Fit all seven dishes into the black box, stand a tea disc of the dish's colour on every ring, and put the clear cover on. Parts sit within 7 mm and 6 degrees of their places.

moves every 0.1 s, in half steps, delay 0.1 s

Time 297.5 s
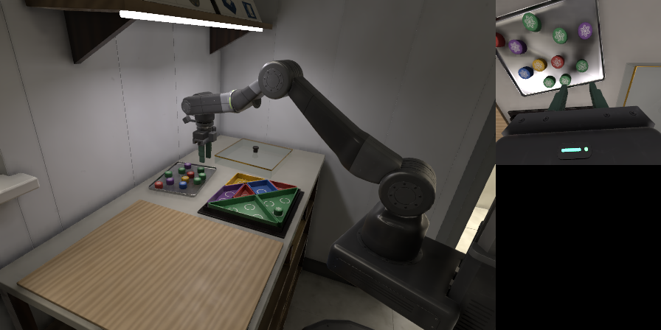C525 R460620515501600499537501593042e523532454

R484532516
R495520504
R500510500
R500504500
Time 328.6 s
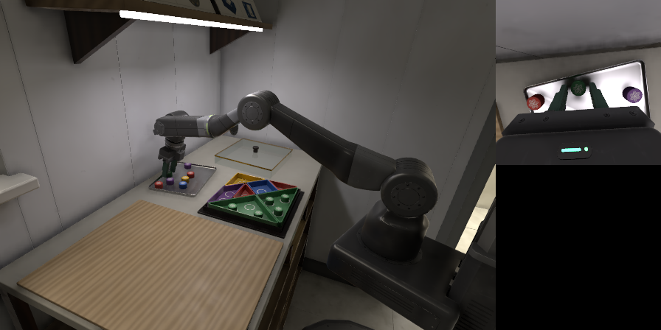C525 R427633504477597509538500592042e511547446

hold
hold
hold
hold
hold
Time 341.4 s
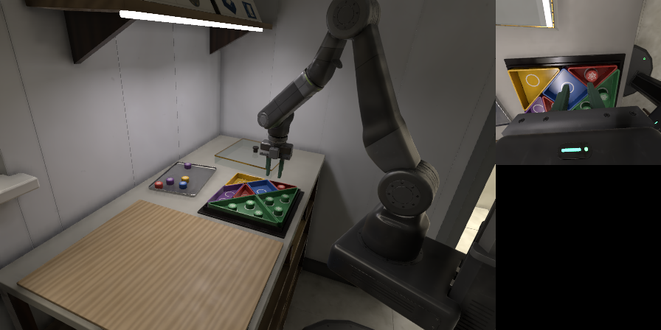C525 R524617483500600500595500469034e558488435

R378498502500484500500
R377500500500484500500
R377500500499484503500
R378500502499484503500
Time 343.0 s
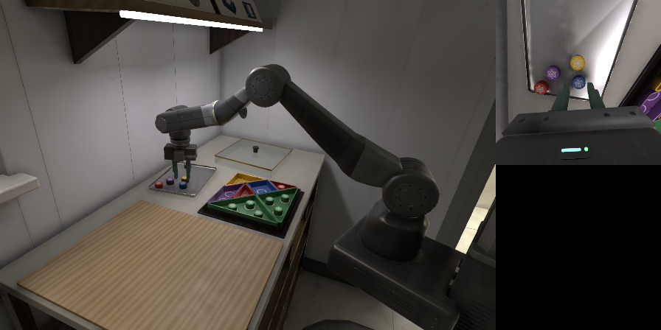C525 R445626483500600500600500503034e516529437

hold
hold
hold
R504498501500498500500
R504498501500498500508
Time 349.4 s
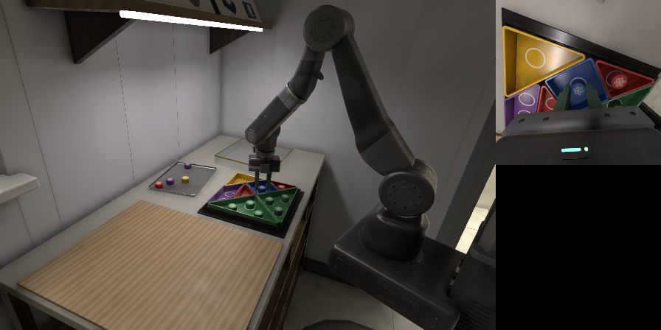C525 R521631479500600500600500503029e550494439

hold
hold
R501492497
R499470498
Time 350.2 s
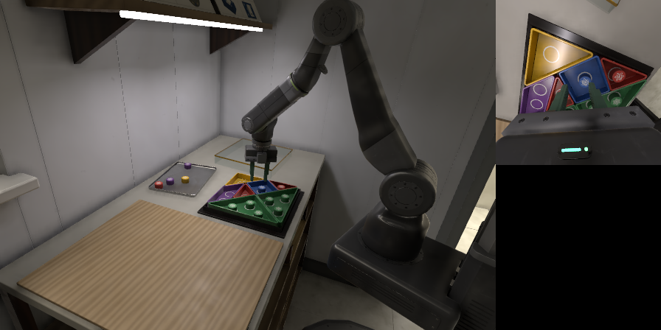C525 R511618479499600501599501512039e552490434

R380484502503470503500
R376498503503468503500
R376500503503468503500
R376498503503468503500
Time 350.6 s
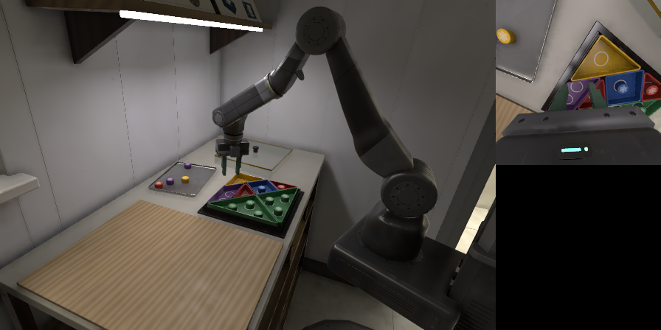C525 R484617479497600503594502535039e540498433

R376498503505468502500
R376498503505468502500
R376498503504468505500
R379500504504468505500
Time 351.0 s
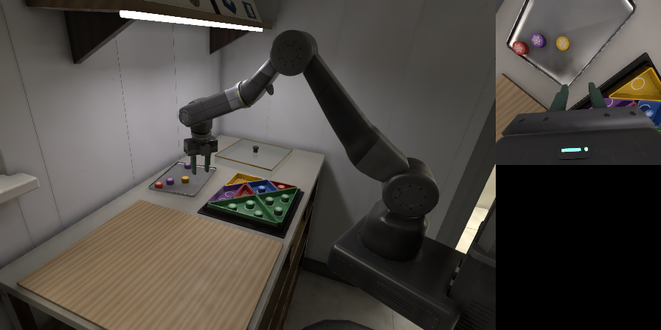C525 R456617480495600505582502557039e526512433

R379502504505468502500
R381508504505470502500
R389518503505474502500
R425530503503484503500
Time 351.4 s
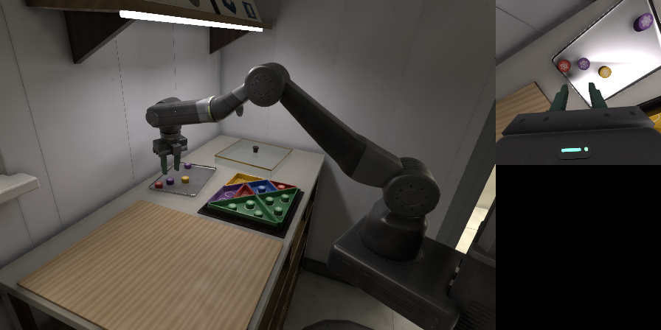C525 R430619480493600507568500574039e511534433

R461538503501492504500
R486526503
R498514501
R502506499
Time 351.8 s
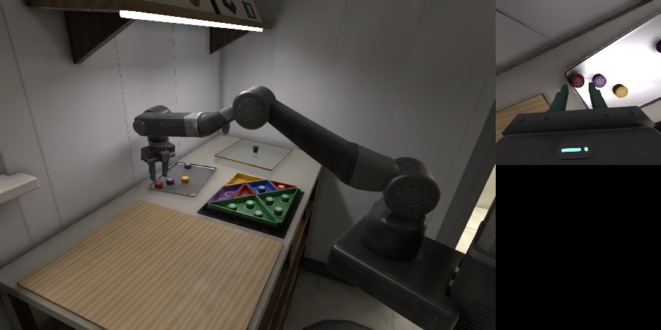C525 R424625480491599507565500576039e508543433

R502504499
hold
hold
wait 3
R504496501
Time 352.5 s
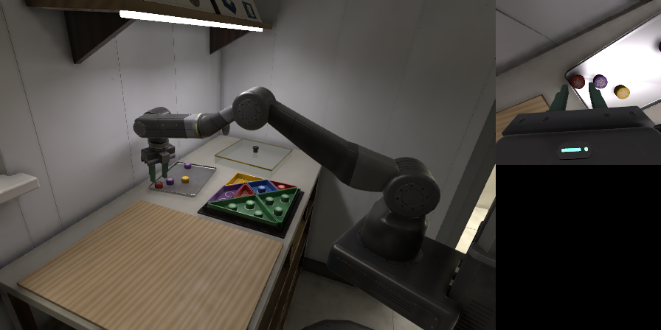C525 R424626480491599507565501576039e508543433

hold
hold
hold
R504514499
R504526501499500498500
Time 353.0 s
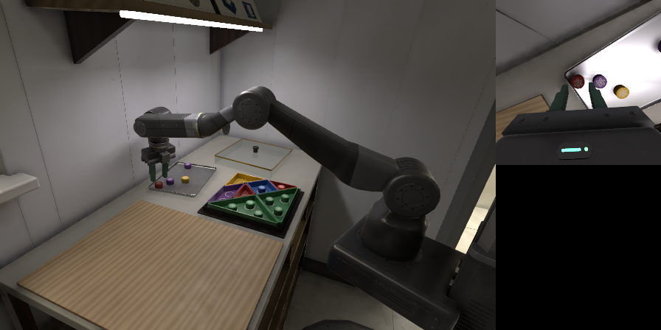C525 R424626480491599507565501576039e508543433

R503530501
R502522499
R504512499
hold
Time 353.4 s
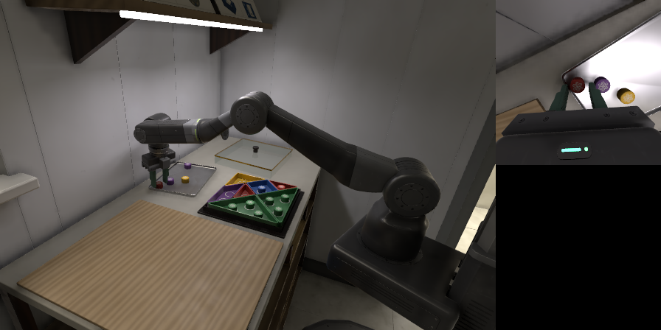C525 R424632480492599506565500576039e507546434

hold
R502496499500500500486
hold
R502498499
hold
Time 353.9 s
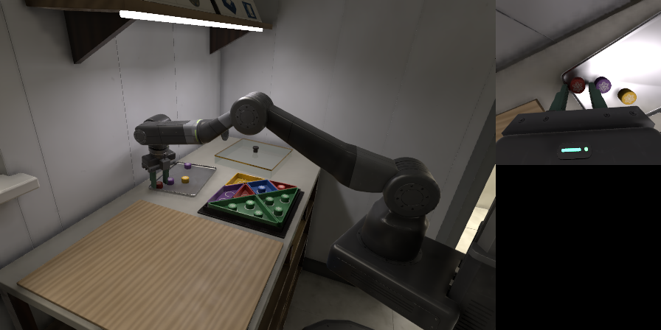C525 R424633480492599507565500576029e506546434

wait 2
R503494501
R503470501
R508442499500502500500
R538424493500512500500
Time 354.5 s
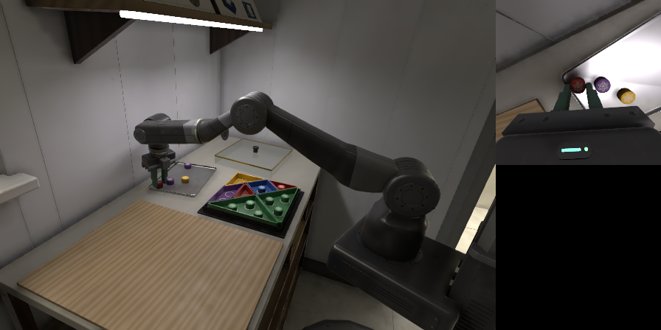C525 R424628481492599507565500576029e508543433

R569424486500524500500
R602444482500532500500
R619474477500536500500
R627492477500536500500
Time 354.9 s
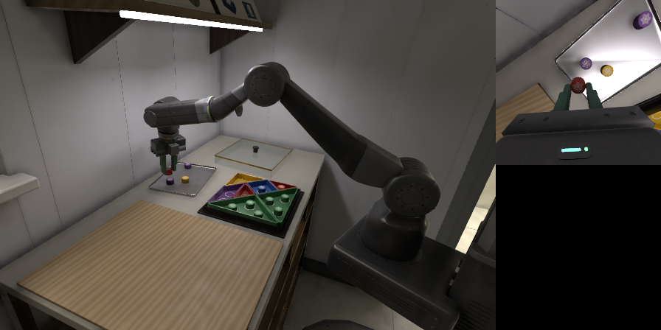C525 R441615478493599508578500562029e521517430

R629498476499536498500
R629500476499538498500
R627498477499538498500
R629498474499536498500
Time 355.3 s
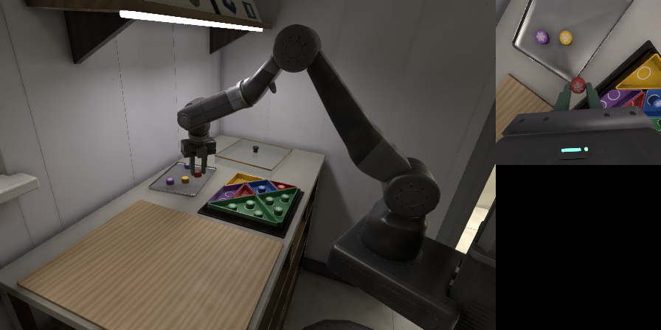C525 R468615473495599510593500538029e536500427

R627500475499536498500
R625506475499536498500
R619514477500534500500
R588532484500524500500
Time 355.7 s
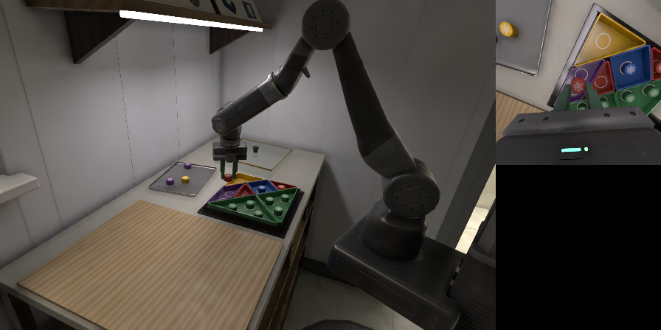C525 R496616468499599510599500511029e549489424

R552546490499512498500
R521552495
R506548498500500500500
R502536499
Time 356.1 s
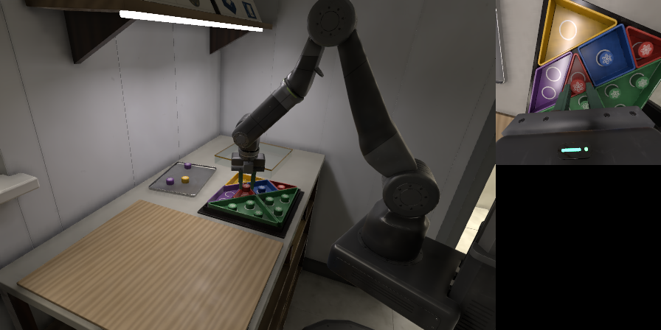C525 R506626466500599510600500503029e545493426

R502522499
R502518499
R502518499
hold
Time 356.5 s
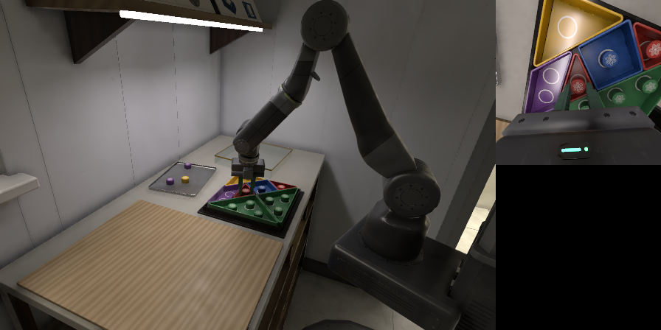C525 R505628466499599511600500503028e544493426

hold
R504494499
R500468500497498499500
R481438511498486501500
R459428521500470500500
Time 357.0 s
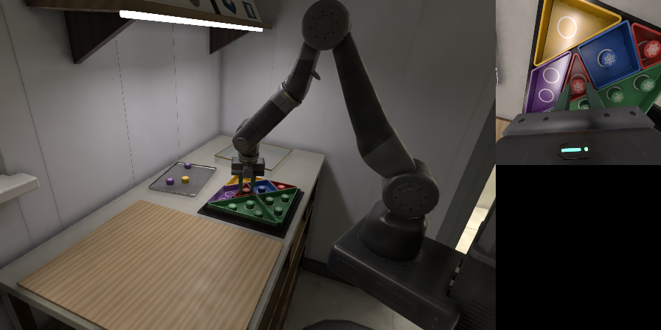C525 R505624466500599510600500505028e547490425

R427446534501452504500
R399472546503436508500
R400494548501432504500
R408498545501434502500
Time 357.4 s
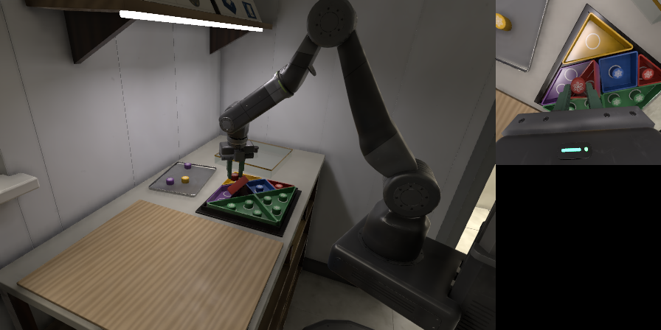C525 R489615474496599509591500541029e543494428

R409500542501436502500
R411504542500436500500
R413516541500436500500
R421530536501440502500
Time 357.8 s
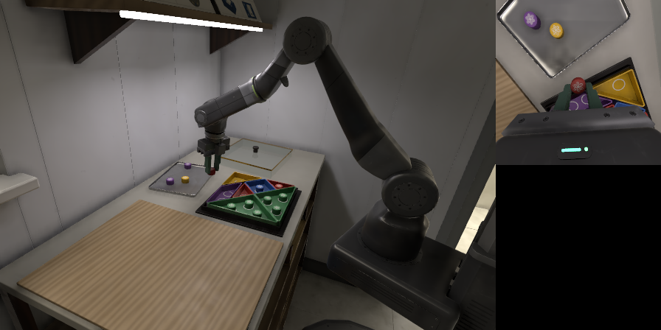C525 R468616483493600506561500579029e532506435

R449544524501458502500
R479552512501478502500
R494548502
R500540500
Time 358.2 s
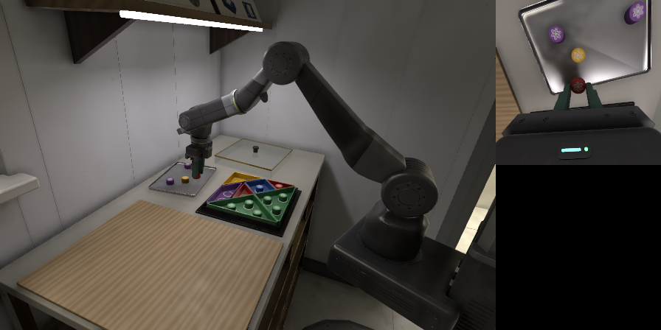C525 R458626487491599504538500592029e525516439

R504530499
R504520499
R502510499
hold
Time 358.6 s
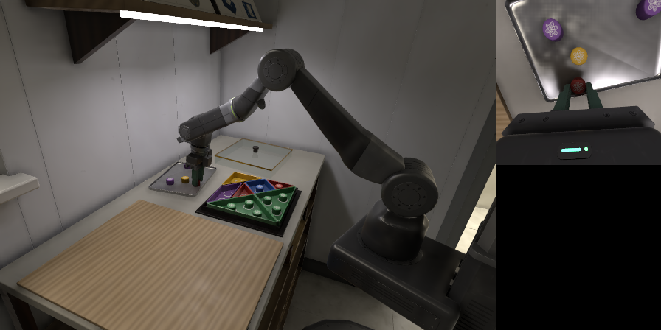C525 R458632487490599504538500592029e523519439

hold
hold
R502500499500500500510
hold
hold
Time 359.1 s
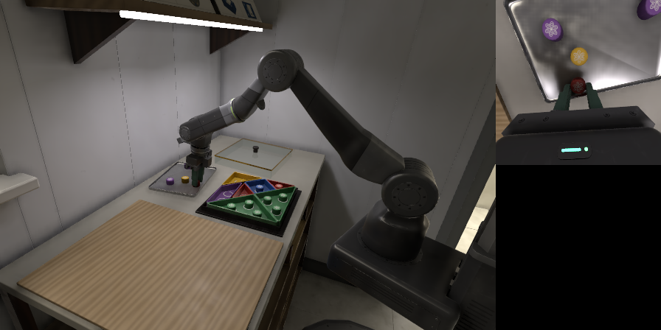C525 R458633487490599504538500592038e523519439

hold
R503496501499500498500
R499496503498500494500
R495498504497500491500
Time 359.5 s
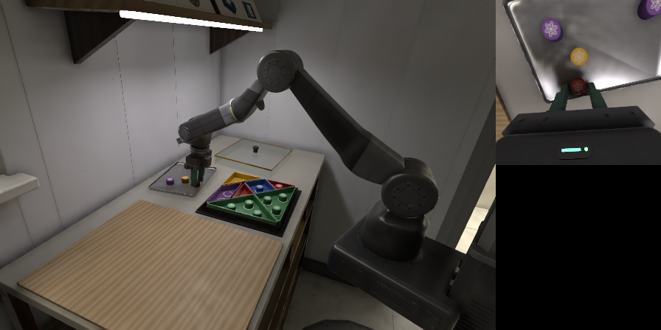C525 R458633488492600503538500592039e522520440

R492498503497500491500
R494500502495500491500
R496498501495500493500
R499498503
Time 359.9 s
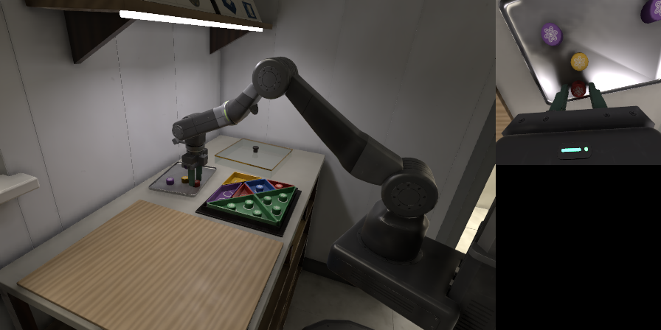C525 R456633488499600500538500592039e520525441

R501498502499500498500
hold
R502498499
hold
R502498499500500500486
hold
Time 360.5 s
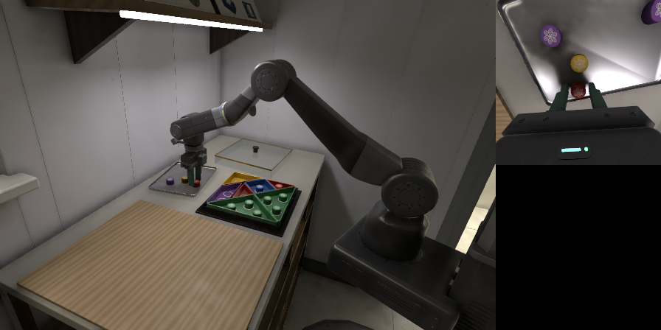C525 R456633488500600500538500592039e519525441

hold
hold
hold
hold
R504484499
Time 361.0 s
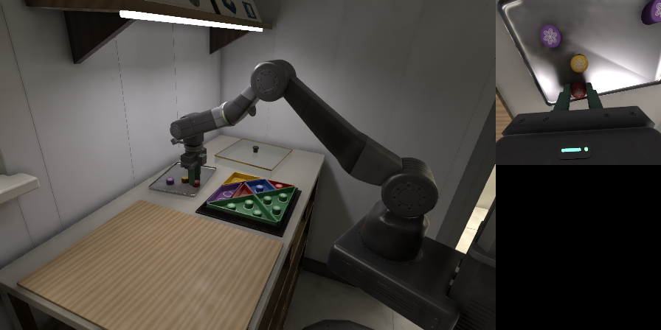C525 R456633488500600500538500592029e519526441

R504458499
R519434493
R546422480
R575430467
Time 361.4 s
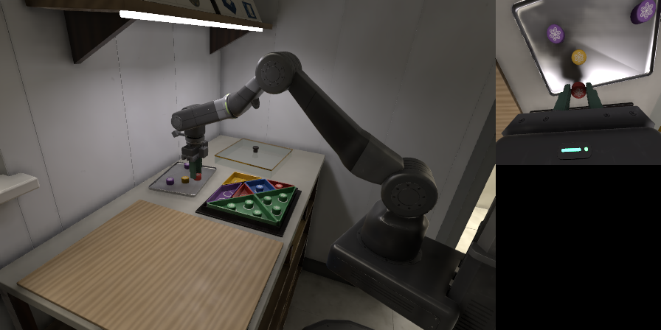C525 R460621486500600500538500592029e525515438

R599458457
R613484452
R616496451
R614502452
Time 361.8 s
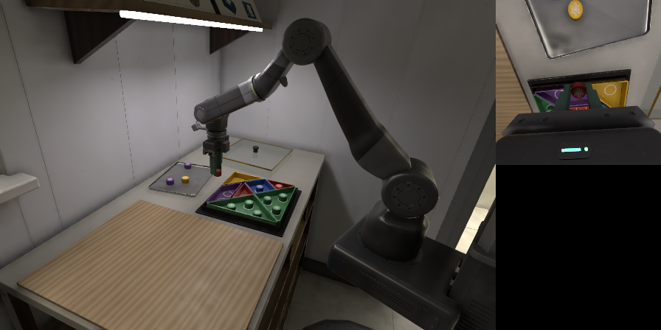C525 R484615477500600500538500592029e540498432

R612510450
R592524460
R557540476
R528550488
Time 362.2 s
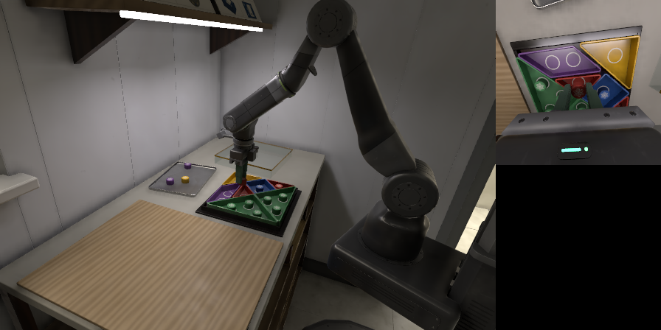C525 R503620469500600500538500592029e548491429

R511550494
R504540499
R502528499
R502516499
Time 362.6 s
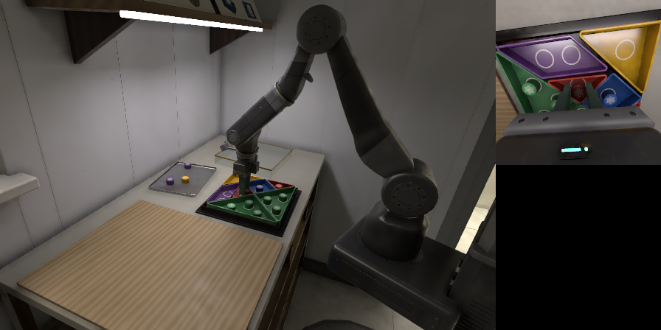C525 R504630468500600500538500592029e543495431

hold
hold
hold
R500498500
R498496501
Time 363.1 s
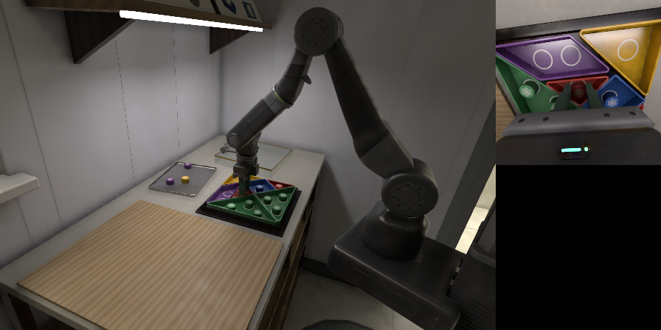C525 R504631468500600500538500592029e542496432

R496498501
R496500501
hold
hold
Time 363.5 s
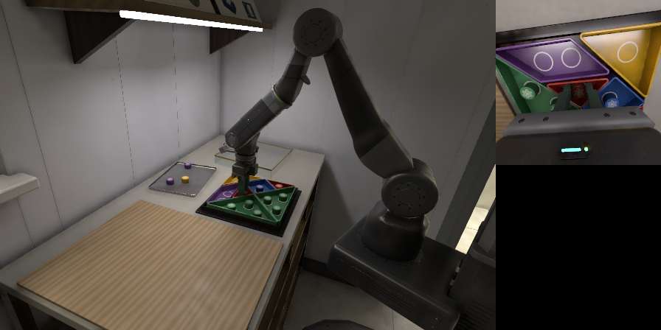C525 R503631469500600500538500592029e542496432

hold
R502498499501500502510
R500498500501500502505
R502498499500500500500
R502500499
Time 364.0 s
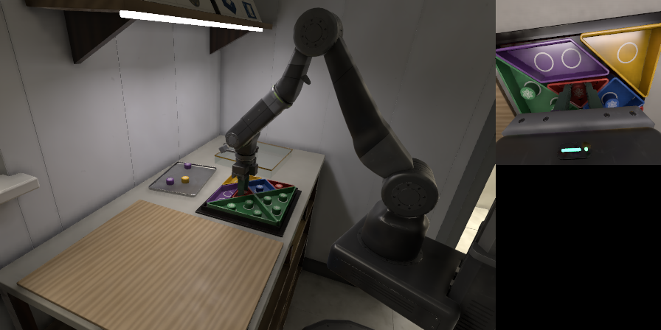C525 R503631469500600500538500592039e542496432

hold
hold
R502484499
R502462499
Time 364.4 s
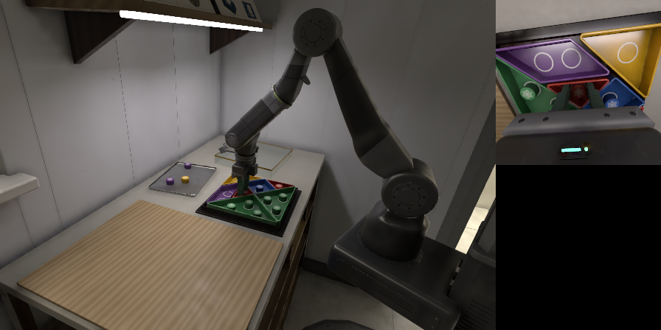C525 R503630469500600500538500592034e542496431

R483444506500502500500
R452438515501506502500
R422450525503510501500
R402472530503514501500
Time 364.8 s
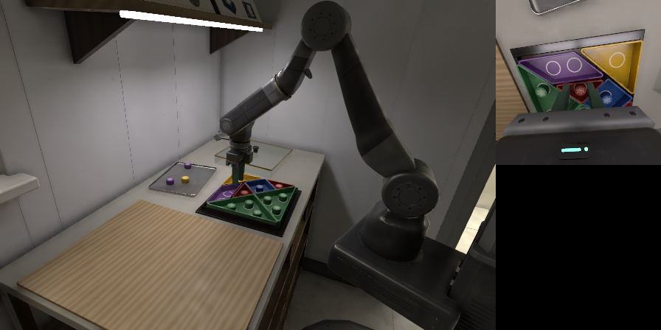C525 R493618472499600501542500591034e544494429

R393490533501514502500
R392496536501514504500
R392498536501514504500
R391498534501514504500
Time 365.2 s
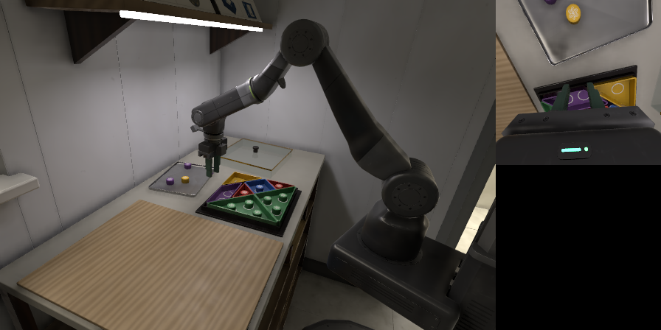C525 R468616479498600501552500585034e532506433

R391500534501514504500
R392500536503514503500
R394506535503514503500
R397514534501512504500
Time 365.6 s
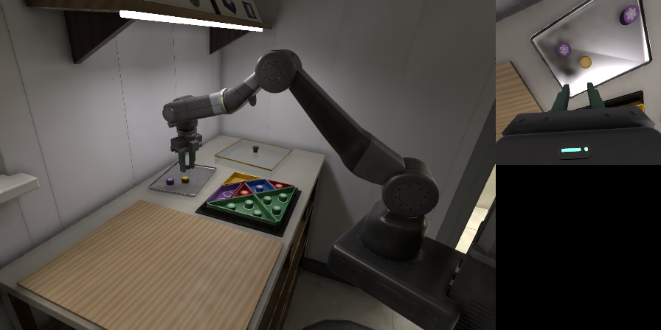C525 R444617486497600503561499579034e518525437

R421526528501510504500
R455534516501506504500
R481530507
R496518501
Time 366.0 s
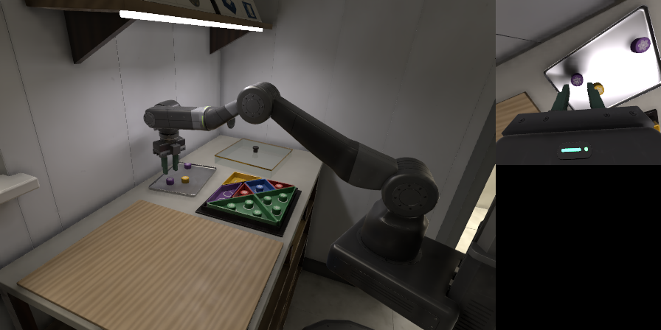C525 R432624490496600503565500576034e511540439

R500510500
R502506499
hold
hold
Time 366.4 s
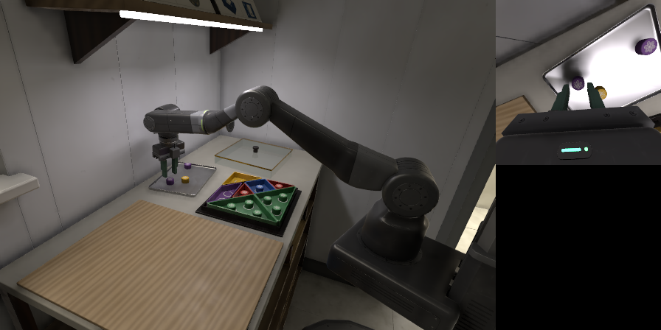C525 R432626490496600504565500576034e510543440

hold
R503498501500500500508
hold
hold
hold
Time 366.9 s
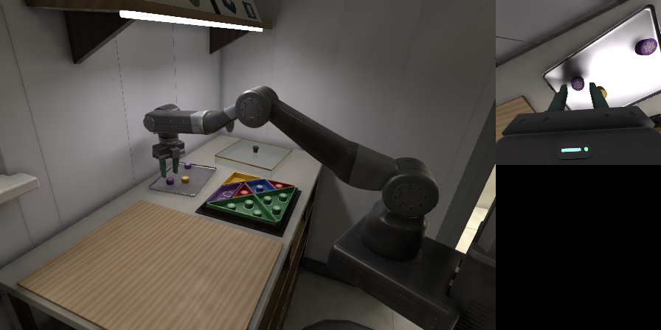C525 R432626490496600504565500576042e510543440

R504504499
R503518497
R502528495
R503528497
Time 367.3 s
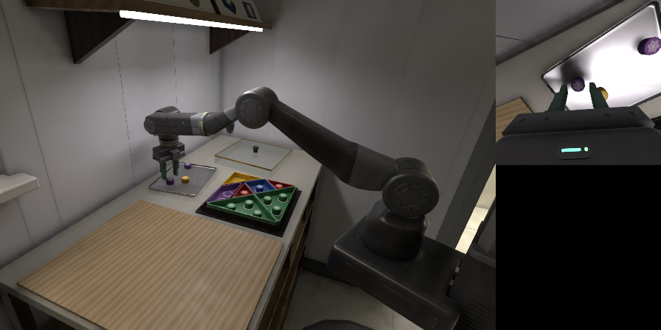C525 R432630490496600504565500576042e509545440

R504518499
hold
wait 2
R502498499500500500483
hold
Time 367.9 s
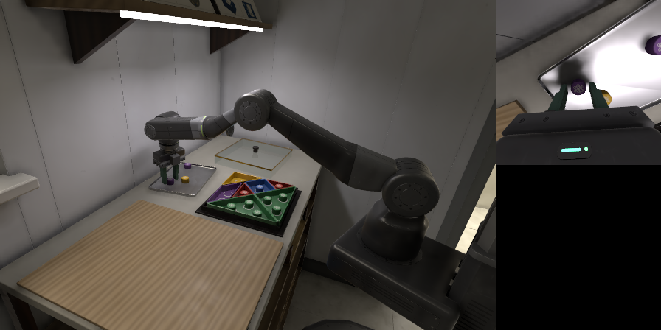C525 R432633489496600504565500576042e509546440

hold
hold
hold
hold
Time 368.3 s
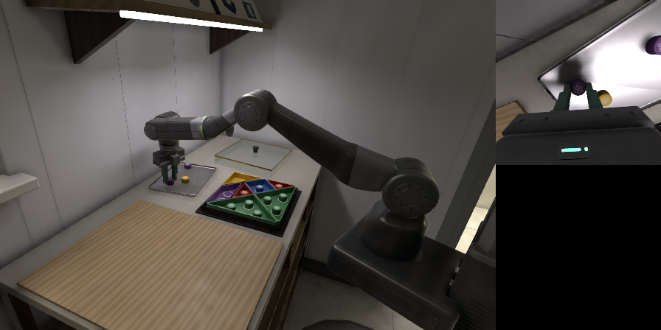C525 R432633489496600504565500576029e509546440

R503484501
R503460501
R516436492500502500500
R539422478500506500500
R565430462500508500500
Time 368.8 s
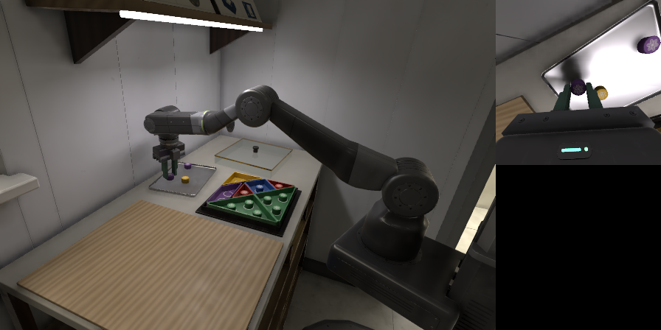C525 R434623488496600504566500575029e513534438

R588456450497510499500
R603480443497510499500
R607494442500510500500
R606498440500510500500
